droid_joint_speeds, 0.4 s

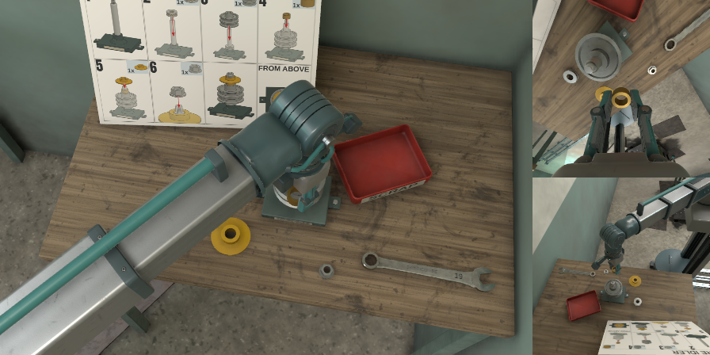R joints -50 94 146 146 0 -94 0, 537 571 169, 0 0 -100, 77 -64 0, 29. Torso joints 654. Base. Camera 548 203 1008, -7 42 -91, 99 17 0

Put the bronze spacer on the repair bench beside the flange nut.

[0.12, -0.26, -0.048, -0.048, 0.00, 0.26, -0.12, 0.75, 0.000, 0.000, 0.000, 0.000]
